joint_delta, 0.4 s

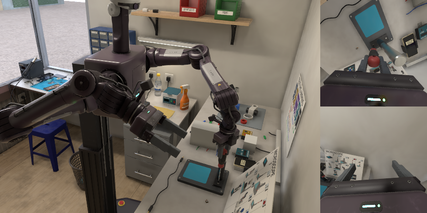R joints 102 128 -62 140 -57 3 -79, 399 -441 527, 90 -6 -42, 2 -98 19, 110. L joints 102 -5 -117 64 -72 21 119, 536 -30 214, 1 6 -100, 66 75 6, 31. Torso joints 828. Base. Camera 485 -969 904, -22 86 -46, 96 27 3

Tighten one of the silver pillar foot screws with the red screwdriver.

R499499498499501499499500 L512490463507536525349491 B500500500
